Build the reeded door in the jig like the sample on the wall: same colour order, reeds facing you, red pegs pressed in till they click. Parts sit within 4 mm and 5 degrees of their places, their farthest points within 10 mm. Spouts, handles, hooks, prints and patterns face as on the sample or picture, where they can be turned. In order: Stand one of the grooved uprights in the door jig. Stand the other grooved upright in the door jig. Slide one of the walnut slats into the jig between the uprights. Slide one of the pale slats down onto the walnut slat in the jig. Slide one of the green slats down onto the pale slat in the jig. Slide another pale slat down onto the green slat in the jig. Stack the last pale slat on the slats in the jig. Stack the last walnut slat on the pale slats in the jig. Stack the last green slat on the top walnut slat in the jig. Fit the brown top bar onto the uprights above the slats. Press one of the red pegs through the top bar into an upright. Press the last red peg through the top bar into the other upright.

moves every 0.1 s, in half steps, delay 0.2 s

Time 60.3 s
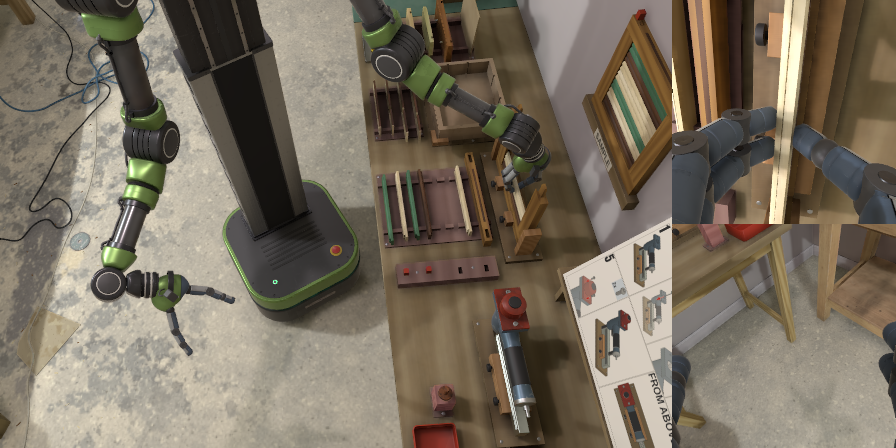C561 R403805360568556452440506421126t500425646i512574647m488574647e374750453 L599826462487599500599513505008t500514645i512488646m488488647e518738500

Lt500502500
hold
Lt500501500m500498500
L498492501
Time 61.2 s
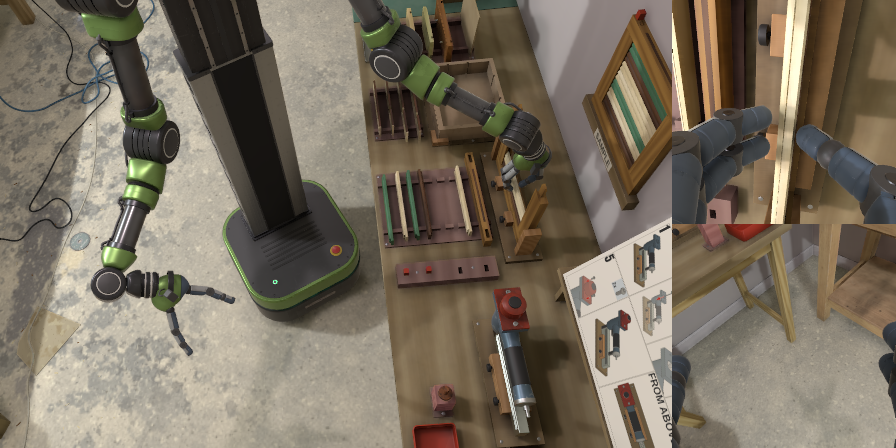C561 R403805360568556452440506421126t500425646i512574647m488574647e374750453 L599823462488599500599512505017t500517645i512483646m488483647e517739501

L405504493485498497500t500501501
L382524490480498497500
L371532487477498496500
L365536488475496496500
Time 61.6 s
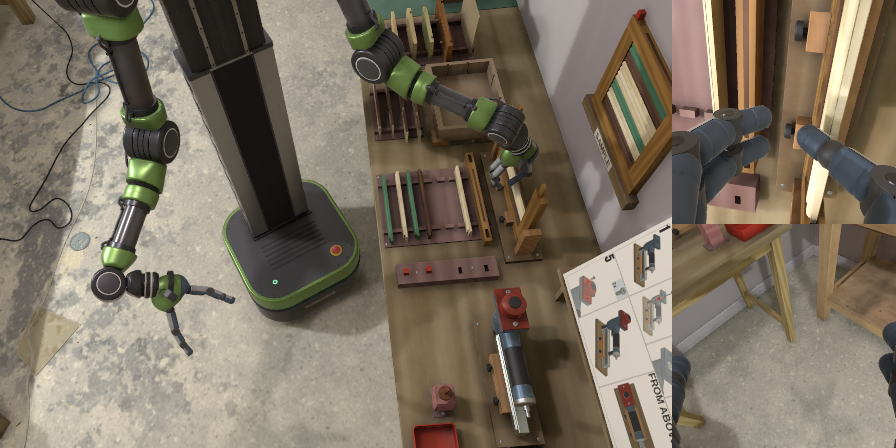C561 R403805360568556452440506421126t500425646i512574647m488574647e374750453 L588820461489599494599511506018t500518645i512483646m488483647e506744506

L363534489475496496500
L363532489473496497500
L363528489473498497500
L362526487473498497500
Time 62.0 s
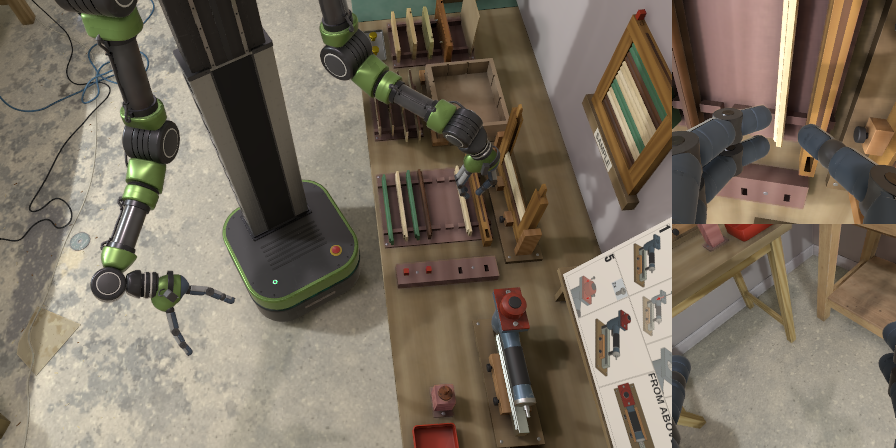C561 R402805360568556452440506421126t500425646i512574647m488574647e374750453 L566826458492598480599509506018t500518646i512483646m488483647e487750516

L361524488475498496500
L361520488475498496500
L361518488475498496500
L362514487473500497500
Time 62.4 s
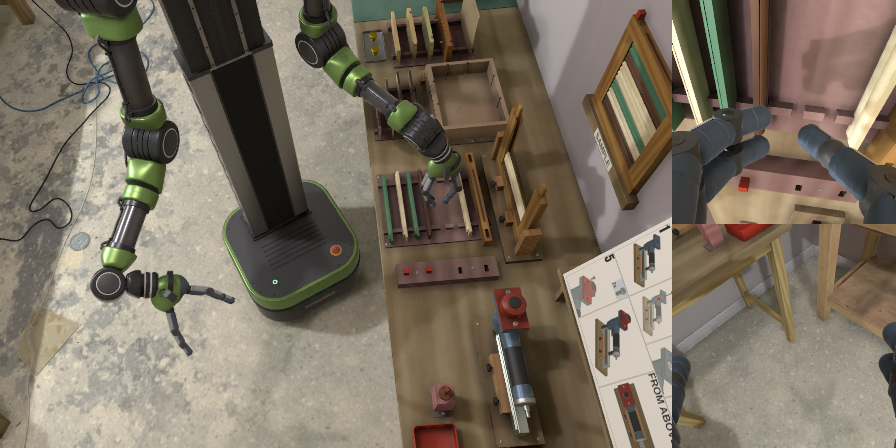C561 R402805360568556452440506421126t500425646i512574647m488574647e374750453 L544830454496594466600507507018t500518646i512483646m488483647e471751528

L368520489475500496500
L382528490477500496500
L408536491483500498500
L443538495488500500500
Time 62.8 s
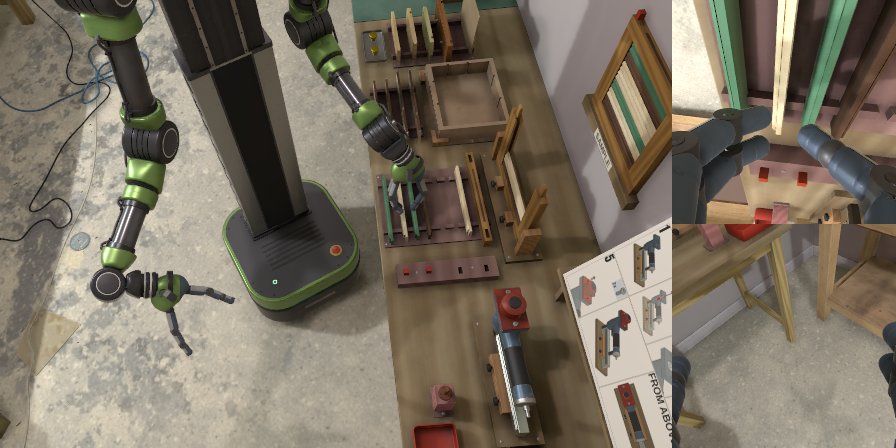C561 R402805360568556452440506421126t500425646i512574647m488574647e374750453 L522833451499589454600504506018t500518646i512483646m488483647e463749542

L471530498
hold
hold
hold
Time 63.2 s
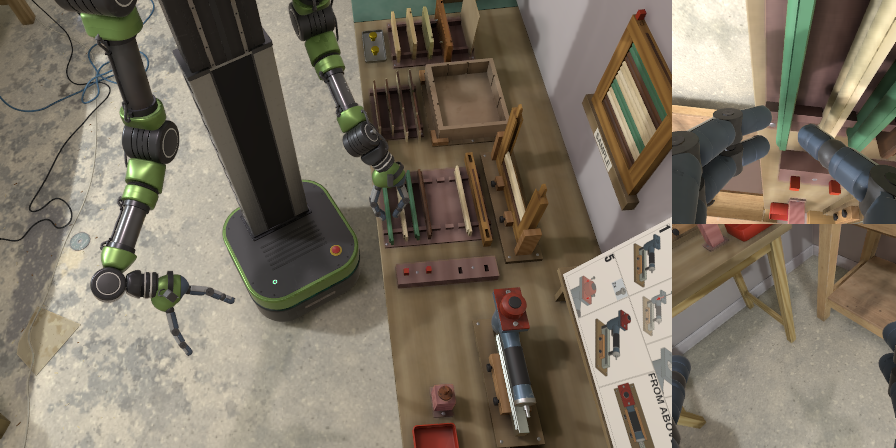C561 R402805360568556452440506421126t500425646i512574647m488574647e374750453 L512839450500586449600504506018t500518646i512483646m488483647e465748547

L499500503
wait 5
L502500503
hold
hold
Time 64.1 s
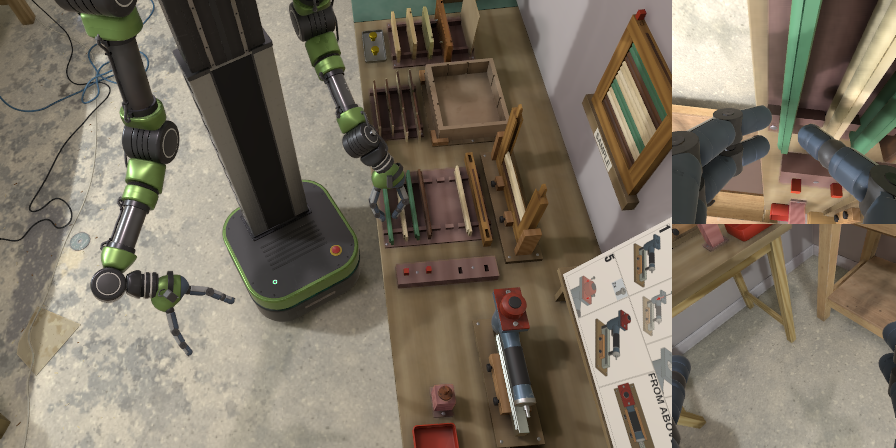C561 R402805360568556453440506421126t500425646i512574647m488574647e374750453 L512839450500586448600504506018t500518646i512483646m488483647e465748547

hold
L501508502t500498500m500501500
L501518502499498498500t500495498i500502499m500503499
L503526501t500498500i500502500m500502500
L502530499t500497499i500502500m500503499
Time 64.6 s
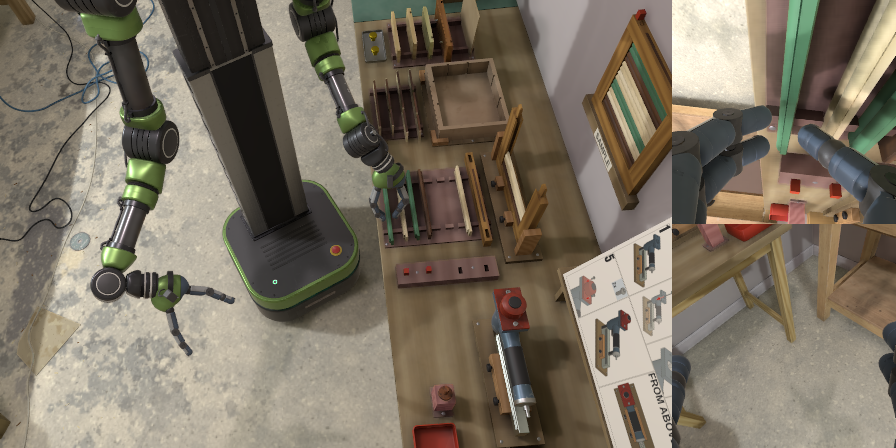C561 R402805360568556452440506421126t500425646i512574647m488574647e374750453 L512840450500586448600504506018t500518646i512483646m488483647e465748547

L502528499t500495498i500504499m500504499
L501524502t500501500i500501500m500500501
L499514503t500502501m500499501
hold
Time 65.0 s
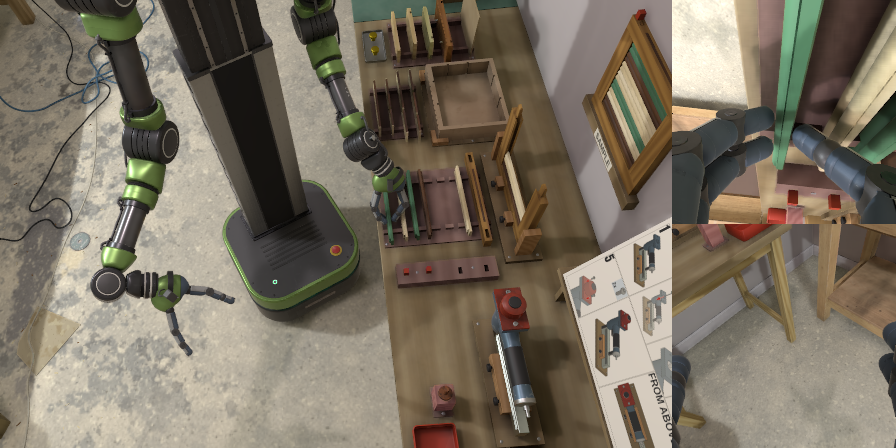C561 R402805360568556452440506421126t500425646i512574647m488574647e374750453 L512844450501586448600503507011t500514645i512485646m488486646e466749544

hold
hold
Lt500496500i500503501m500505500
Lt500495500i500504501m500506500
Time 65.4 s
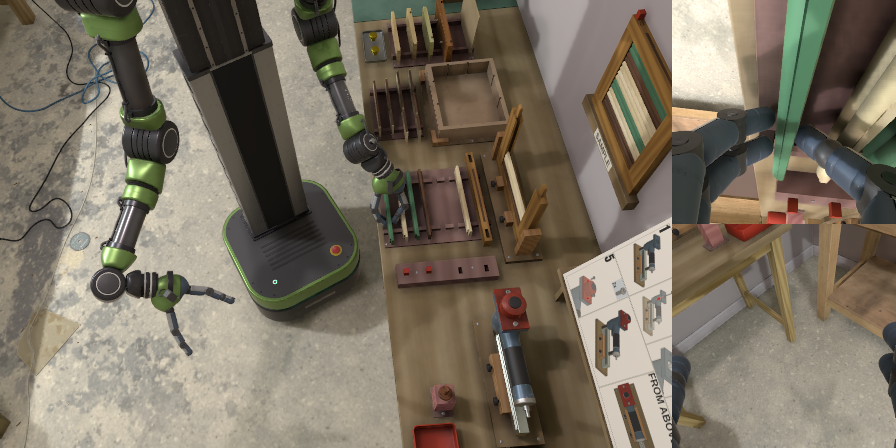C561 R402805360568556452440506421126t500425646i512574647m488574647e374750453 L512846450501586448600503507013t500516646i512486646m488486647e467749543

Lt500495500i500505500m500506500
Lt500500499i500506499m500501499
Lt500494497i500505498m500506497
Lt500486494i500510496m500512495
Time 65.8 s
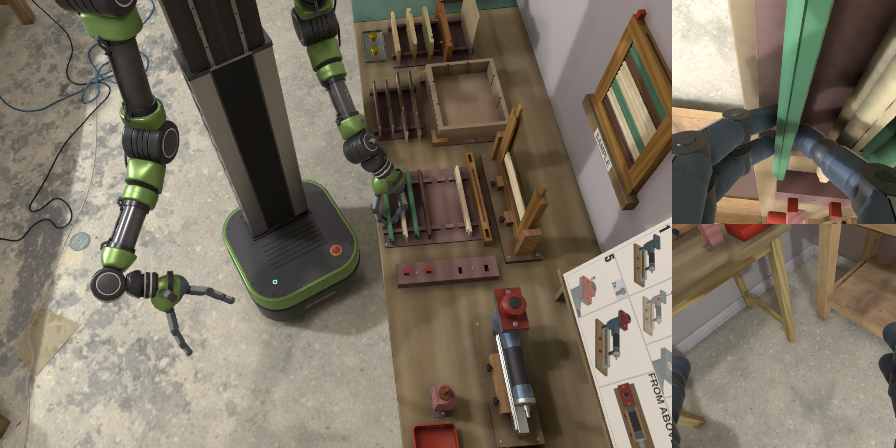C561 R402805360568556452440506421126t500425646i512574647m488574647e374750453 L512846450501586448600503507008t500514646i512488647m488488648e467749543

Lt500478490i500515493m500517493
Lt500478489i500516493m500518492
L501498502i500516492
L501488502
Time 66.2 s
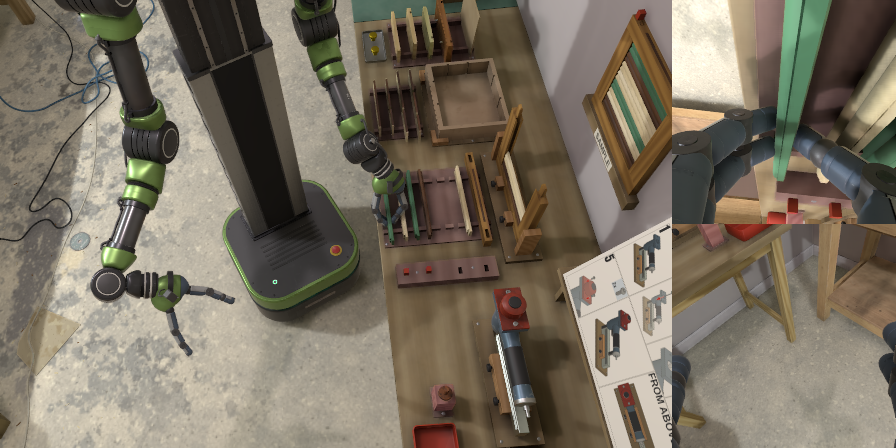C561 R402805360568556453440506421126t500425646i512574647m488574647e374750453 L512846450501586448600503507006t500512645i512489647m488489647e467749543

L501472502
L508446502
L522424502
L550414504
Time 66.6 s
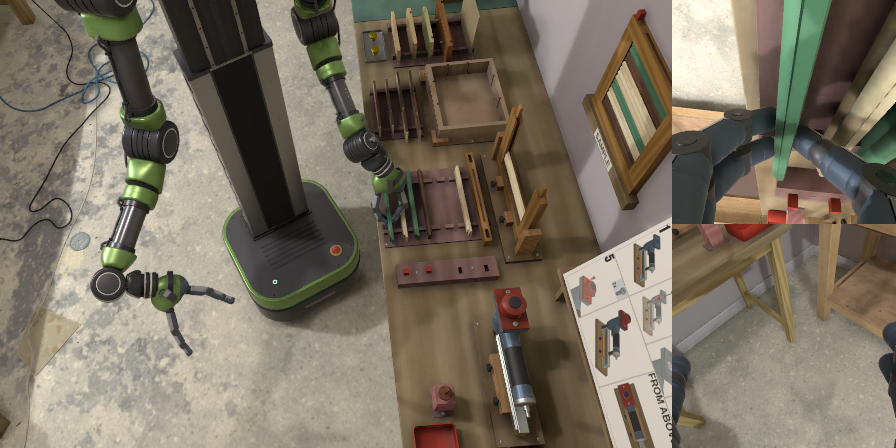C561 R402805360568556452440506421126t500425646i512574647m488574647e374750453 L512844450501586448600503507006t500512645i512489647m488489647e466749544

L579410502
L603414505
L614416503498502501500
L618418503
